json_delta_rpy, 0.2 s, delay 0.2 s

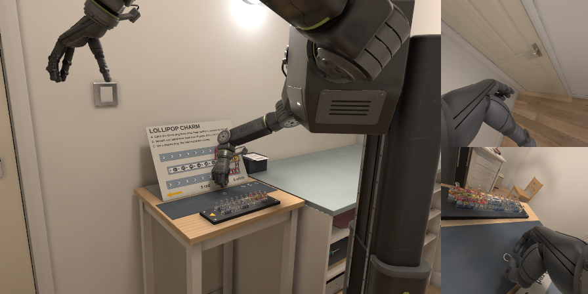R 307 -469 27, -7 2 -100, 28 96 0, 5, tips 15 26 90, 15 52 92, 5 36 63, -8 34 56, -18 33 50. L 568 70 461, 0 0 -100, -100 0 0, 81, tips 13 10 103, 18 -89 104, 3 -89 105, -11 -90 102, -24 -88 86. Base. Camera 238 682 466, 7 -97 -23, -100 -8 1

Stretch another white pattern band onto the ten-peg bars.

{"right": {"position": {"x": 0.9, "y": 0.5, "z": -7.5}, "grip": 0.04, "thumb": {"thumb_x": -0.1, "thumb_y": 2.4, "thumb_z": -0.5}, "index": {"index_x": 0.0, "index_y": -2.6, "index_z": -0.5}, "middle": {"middle_x": 0.0, "middle_y": 0.0, "middle_z": -1.3}, "ring": {"ring_x": -0.1, "ring_y": -0.1, "ring_z": -1.3}, "little": {"little_x": -0.9, "little_y": 0.0, "little_z": -0.6}}}
